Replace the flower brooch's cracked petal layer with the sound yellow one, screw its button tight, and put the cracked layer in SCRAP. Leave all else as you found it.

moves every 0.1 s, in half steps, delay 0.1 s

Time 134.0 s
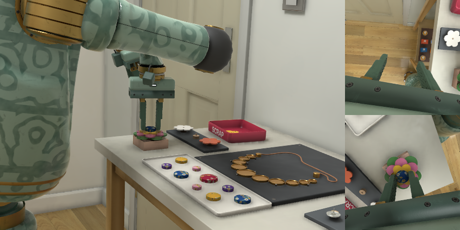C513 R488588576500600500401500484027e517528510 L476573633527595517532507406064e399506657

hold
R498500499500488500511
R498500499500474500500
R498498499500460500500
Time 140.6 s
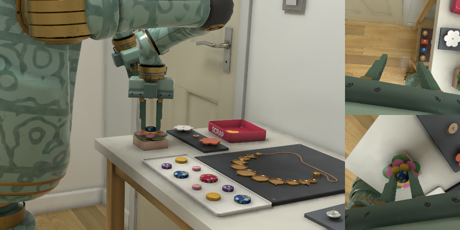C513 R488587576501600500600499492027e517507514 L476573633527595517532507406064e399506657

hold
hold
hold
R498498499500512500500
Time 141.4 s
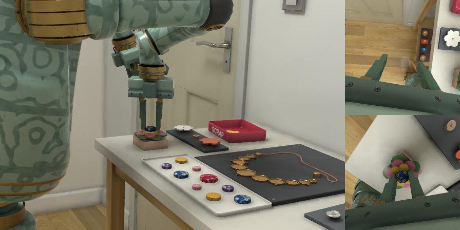C513 R488587576501600499599499488027e517507514 L476573633527595517532507406064e399506657

R498500499500530500500
R498500499502520501500
hold
hold
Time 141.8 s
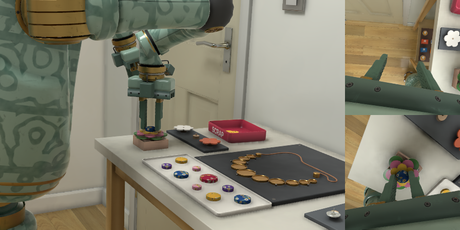C513 R488587576501600500596499472027e517508514 L476573633527595517532507406064e399506657

R498500499499504502523
hold
R500498500500502500500
hold
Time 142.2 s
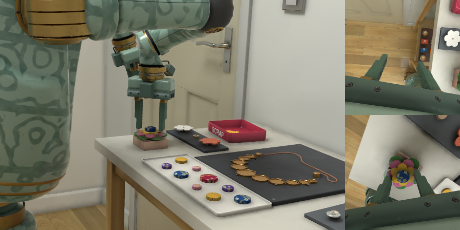C513 R488587576500600499596499470050e517508514 L476573633527595517532507406064e399506657

hold
R500486500
R499472497
R497450491507500498500
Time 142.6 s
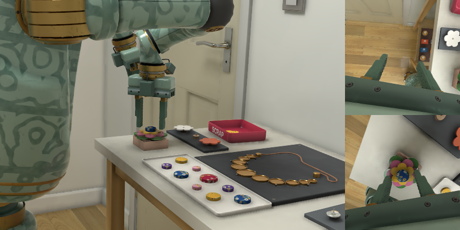C513 R488586576501600499595499470050e517508514 L476573633527595517532507406064e399506657

R493436481514500496500
R492430472523500493500
R489434467528500492500
R488438465530500493500
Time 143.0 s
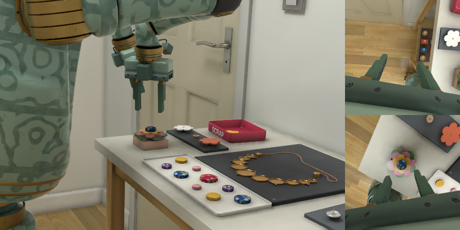C513 R487571571505599514595499470050e522498504 L476573633527595517532507406064e399506657

R487446467528500492500
R491460474521500494500
R495472484514500496500
R496486492
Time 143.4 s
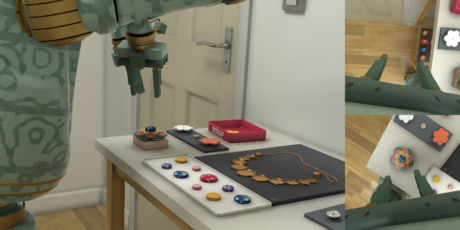C513 R485563566509595529595500470050e525494496 L476573633527595517532507406064e399506657

hold
hold
hold
hold
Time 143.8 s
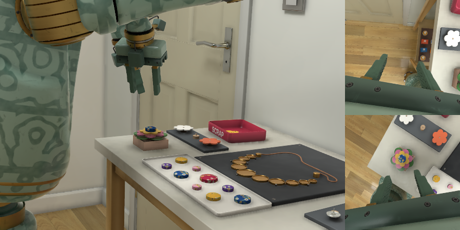C513 R485562565510595531595500470050e525493494 L476573633527595517532507406064e399506657

hold
hold
hold
hold
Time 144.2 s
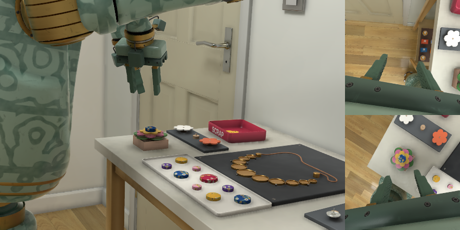C513 R485562565510595531595500470050e525493494 L476573633527595517532507406064e399506657

hold
hold
hold
hold
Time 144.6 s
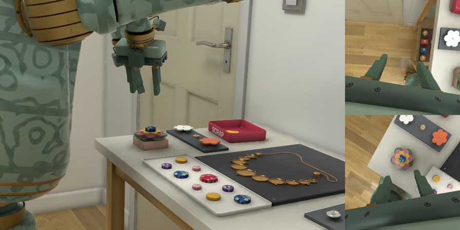C513 R485562565510595531595500470050e525493494 L476573633527595517532507406064e399506657

done
